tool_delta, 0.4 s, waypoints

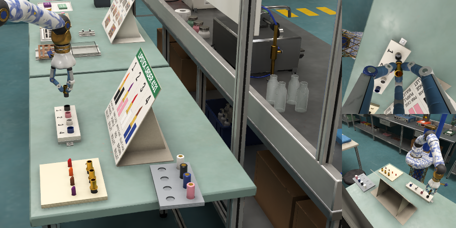R -401 767 1851, 0 100 0, 97 0 24, 12, tips 0 -15 146, 12 7 146, -12 6 146. Base. Camera 883, 0 43 90, 100 0 0

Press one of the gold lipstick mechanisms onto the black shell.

R498500512500500500488t500511495i487491492m514492492 B500500500
